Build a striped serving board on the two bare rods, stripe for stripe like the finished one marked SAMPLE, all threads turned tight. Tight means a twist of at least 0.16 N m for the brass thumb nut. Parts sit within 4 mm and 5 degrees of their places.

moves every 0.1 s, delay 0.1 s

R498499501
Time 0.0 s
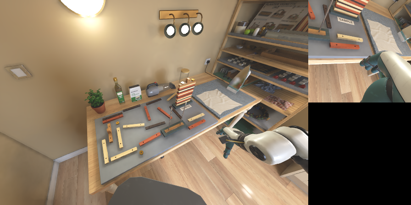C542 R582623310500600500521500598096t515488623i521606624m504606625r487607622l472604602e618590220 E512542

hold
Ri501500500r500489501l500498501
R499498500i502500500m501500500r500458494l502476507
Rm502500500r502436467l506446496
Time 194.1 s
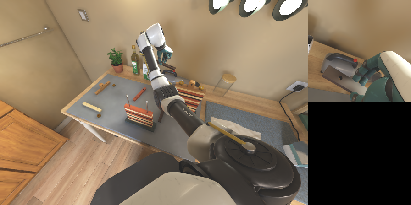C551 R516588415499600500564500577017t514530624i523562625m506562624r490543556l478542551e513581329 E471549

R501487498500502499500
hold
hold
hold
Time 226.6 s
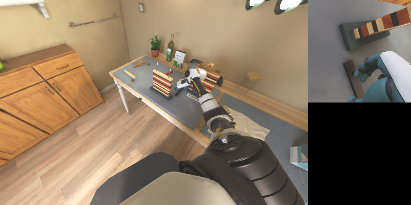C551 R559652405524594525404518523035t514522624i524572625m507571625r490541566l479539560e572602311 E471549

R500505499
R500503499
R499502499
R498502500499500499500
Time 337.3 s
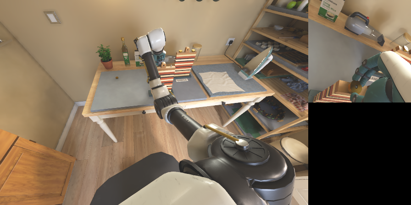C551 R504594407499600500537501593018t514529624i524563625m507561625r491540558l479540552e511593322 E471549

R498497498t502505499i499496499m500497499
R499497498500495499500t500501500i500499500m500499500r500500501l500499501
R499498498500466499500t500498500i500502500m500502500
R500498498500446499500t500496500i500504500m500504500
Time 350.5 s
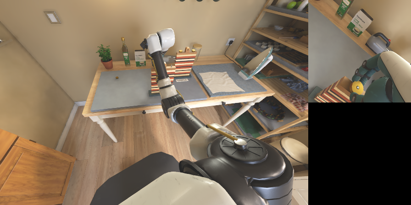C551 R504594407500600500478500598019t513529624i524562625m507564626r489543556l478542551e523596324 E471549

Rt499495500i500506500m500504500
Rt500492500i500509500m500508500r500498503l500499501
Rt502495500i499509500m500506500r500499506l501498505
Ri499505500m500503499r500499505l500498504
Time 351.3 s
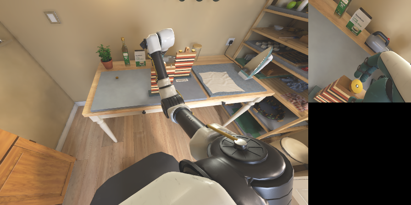C551 R504594407500600500478500598035t515522624i523572625m507572625r490541562l479539558e523596324 E471549

Rr500500502l500500501
Rr500500502
Rr500500502
hold
R499498499501498500500t500503500i500499500m500499500
R499498499500492500500t501510498i500495499m499496499r500500499l501501499
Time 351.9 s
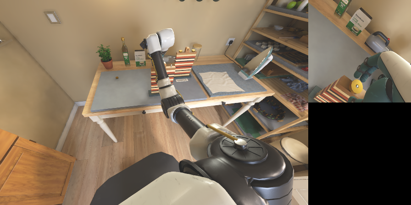C551 R504594407500600500478500597035t515522624i524572625m507572625r490541566l478539559e523596324 E471549

R499498499500487499500t500504500i500498500m500498500r500499500l501500500
R500498499500483500500t500499500r500500501
R500498499500482500500m500501501r500500501l500500501
R500498499500482500500i500501500
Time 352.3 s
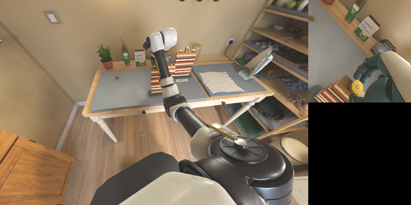C551 R504594407500600500459500591030t515525624i524569625m507570625r490540566l479539559e527595325 E471549

R499498498500486500500
R499498498
hold
hold
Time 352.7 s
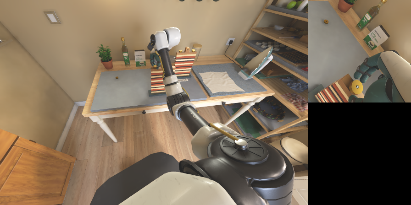C551 R503594407500600500448500585031t515524624i524570625m506570625r490540566l479539560e529594326 E471549

Rt500504500i500495500m500495500
hold
Rt500504500i500495500m500495500
Rt500504500i500495500m500495500
Ri500495500m500495500
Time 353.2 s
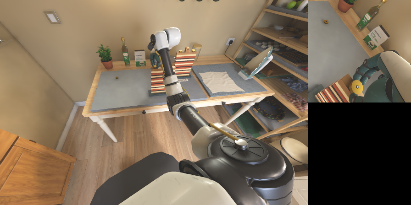C551 R503594407500600500448500585022t515528624i524565625m506565626r490540566l479539560e529594326 E471549

Rt501513496i499494498m500494497r500500499l500500499
Rt503530488i498487495m499487493r500500497l500500497
Rt505540480i497481492m499482490l501500497
Rt505539480i497480492m499481490r500500497
Rt505539480i497480491r500500497l501501497
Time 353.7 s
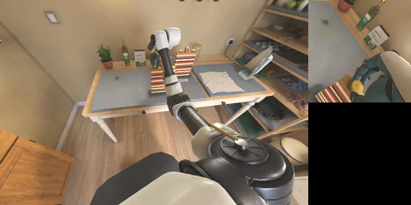C551 R503594407500600500448500585017t515531623i524563625m506563625r490540563l479539557e529594326 E471549

R500498498501501500500t505537481
R500498498501505500500t504535483i496481492m500482491r500500497
R499498498500508500500t503532485i496483494m500483492r500501497l500500498
R499497499500510500500t502529487i497485494m499485493l500500498
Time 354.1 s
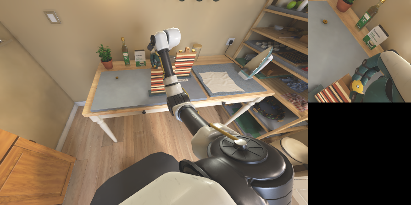C551 R504594407500600501451500587017t516531623i524563625m507563625r490540560l479540554e528595325 E471549

R500497499500510500500t501522492i498489496m499488495r500501497l500500498
R500498499500511500500t501521492m499489495l500501498
R501498498500511500500t503523491i498489496m500487494r500501498
R500498498500511500500t504527489i498487495m499485493
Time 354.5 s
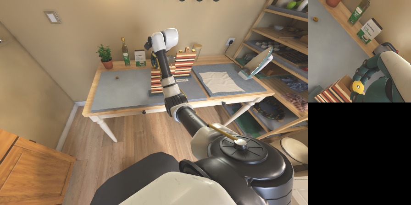C551 R503594407500600500464500593018t513531623i523562625m506564625r490541557l478541552e526595325 E471549

R500498498500510500500t506531486i498485494m499482491r500501499l500501499
R500498499500510499500t507534484i498484494m499480491r499501499
R501498499500510499500t508535483m500480490
R500498498500511500500t509535483i497484494m500479490
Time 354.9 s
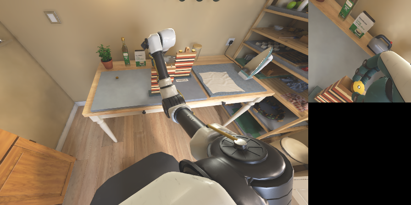C551 R504594407500600500476500597016t512532623i524561624m505565625r490542556l478542551e523596324 E471549

R500498498500511500500i496485494m500480490
R500498498500511500500t510533485i496486495m499480491
R500498498500511500500t510531486i497487495m500481491
R500498498500511500500
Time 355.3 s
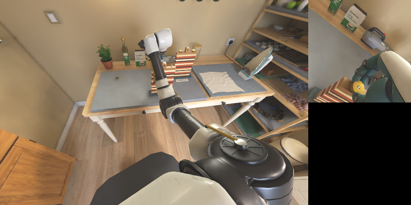C551 R504594407500600500490500599016t510531623i524560624m507565625r489543556l478542551e520596323 E471549

R500498499500509499500t507518495i498493498m499489496
Rt501502500i499500500m499498500
Rt500498500i500502500m499501500
Rt501497500i500505500m500504500
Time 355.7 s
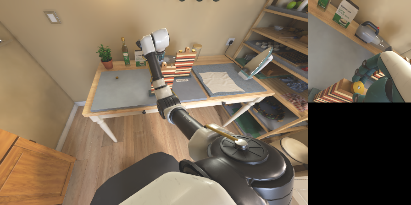C551 R504594407500600500499500600019t509530623i524561624m507566626r489543556l478542551e518596323 E471549

Rt502492500i500509500m500507499r500499502l500499501
Rt504492501i500510501r500499504l500498504
Rt504494501i499508501m499502500l501497504
R499498498t503498501i499502501r500499506l501499505
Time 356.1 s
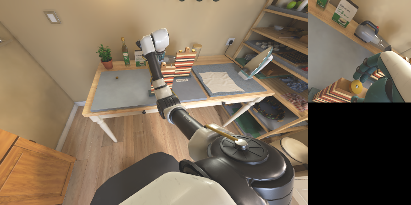C551 R504594407501600500500500600035t512522624i524571625m507572625r490541558l478540553e518595323 E471549

Rt502500500
Rt501501500r500500504l500500503
Rt501501500r500500502
Rr500500502l500500502
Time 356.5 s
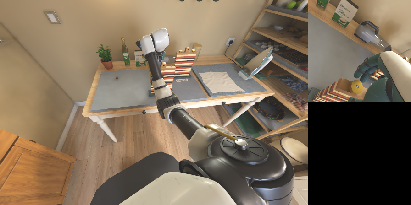C551 R504594407501600500500500600035t515522624i523572626m506571625r490541564l478539558e518596323 E471549

Rl501500502
R499497498t500497500i500503500m500503500
R499488498500499500500r500499501
R499477498500498500500
R500470499500497500500
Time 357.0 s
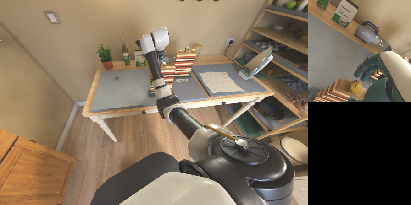C551 R503590407501600500498500600040t515519624i523574626m506574625r490540566l479539560e517593324 E471549

R500471499
R500480499
hold
hold
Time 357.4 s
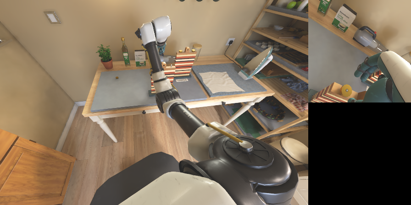C551 R504583407501600500496500600040t514519624i523575626m506574625r490540566l479539560e516589326 E471549

R499498498
hold
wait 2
B503501501
B509503504
